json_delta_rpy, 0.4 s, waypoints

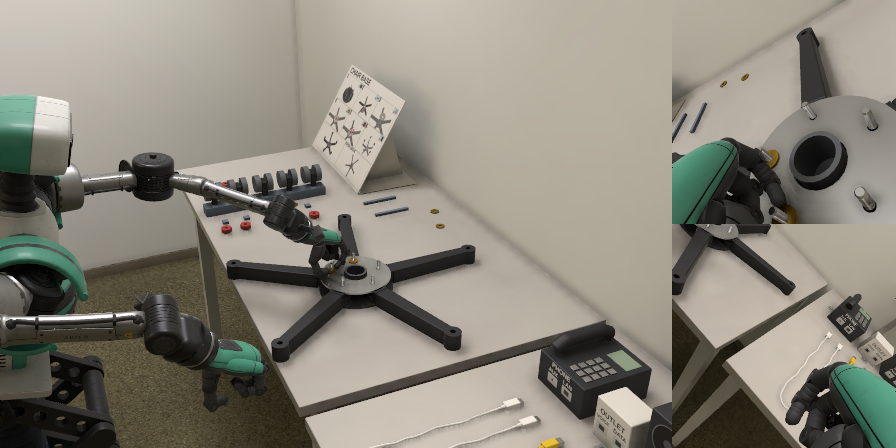R 354 -456 183, 0 0 -100, 96 27 0, 17, tips 16 24 106, 17 69 108, 6 44 75, -10 40 67, -19 34 62. L 705 64 38, 8 -4 -100, -94 -34 -7, 9, tips 18 -30 107, 19 -62 108, 6 -44 64, -10 -42 58, -21 -41 52. Base. Camera 182 -1361 954, 31 83 -46, 93 -37 -3

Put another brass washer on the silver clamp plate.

{"right": {"position": {"x": -0.1, "y": 0.2, "z": 0.1}, "thumb": {"thumb_x": 0.6, "thumb_y": 0.5, "thumb_z": 0.5}, "index": {"index_x": 0.1, "index_y": 0.1, "index_z": 0.1}, "middle": {"middle_x": 0.0, "middle_y": 0.8, "middle_z": -0.3}, "ring": {"ring_x": -0.1, "ring_y": 0.0, "ring_z": 0.1}, "little": {"little_x": 0.5, "little_y": 0.0, "little_z": 0.1}}, "left": {"position": {"x": -0.7, "y": 0.5, "z": -0.5}, "grip": 0.13, "thumb": {"thumb_x": -0.1, "thumb_y": 2.6, "thumb_z": 0.0}, "index": {"index_x": -0.1, "index_y": -2.7, "index_z": 0.1}, "middle": {"middle_x": 0.0, "middle_y": -0.1, "middle_z": 0.0}, "ring": {"ring_x": -0.3, "ring_y": 0.0, "ring_z": -0.3}, "little": {"little_x": 0.5, "little_y": 0.1, "little_z": 0.0}}, "base": {"forward": -0.2, "left": -0.2, "turn_left": 0.0}}
